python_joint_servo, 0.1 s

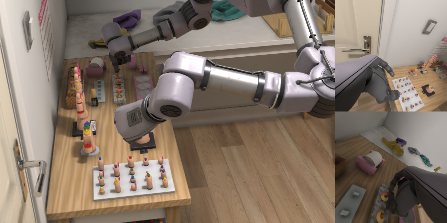R joints -6 31 80 -3 -88 112, 310 -600 43, 0 0 -100, -38 -92 0, 0, tips 15 36 108, 22 54 109, 5 44 68, -12 41 60, -27 39 54. L joints 3 58 114 95 -67 23, 440 312 310, -29 -67 -69, -96 25 16, 24, tips 15 -20 125, 23 -73 125, 5 -43 74, -11 -40 66, -27 -38 59. Torso joints 617. Base. Camera 675 1431 949, -24 -85 -47, -96 29 -5
right.servo_j([-0.097, 0.547, 1.392, -0.051, -1.544, 1.954])
right.gripper.move(0.000)
right.move_thumb(0.015, 0.036, 0.108)
right.move_index(0.022, 0.054, 0.109)
right.move_middle(0.005, 0.044, 0.068)
right.move_ring(-0.012, 0.041, 0.060)
right.move_little(-0.027, 0.039, 0.054)
left.servo_j([0.045, 1.016, 1.987, 1.663, -1.176, 0.401])
left.gripper.move(0.024)
left.move_thumb(0.015, -0.020, 0.125)
left.move_index(0.023, -0.073, 0.125)
left.move_middle(0.005, -0.043, 0.074)
left.move_ring(-0.011, -0.040, 0.066)
left.move_little(-0.027, -0.038, 0.059)
torso.move(0.617)
base.move(0.000, 0.000, 0.000)

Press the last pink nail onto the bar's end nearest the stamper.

right.servo_j([-0.097, 0.547, 1.389, -0.052, -1.541, 1.953])
right.gripper.move(0.001)
right.move_thumb(0.016, 0.036, 0.108)
right.move_index(0.022, 0.055, 0.109)
right.move_middle(0.005, 0.044, 0.067)
right.move_ring(-0.012, 0.041, 0.061)
right.move_little(-0.027, 0.039, 0.056)
left.gripper.move(0.023)
left.move_thumb(0.014, -0.019, 0.124)
left.move_little(-0.027, -0.038, 0.060)
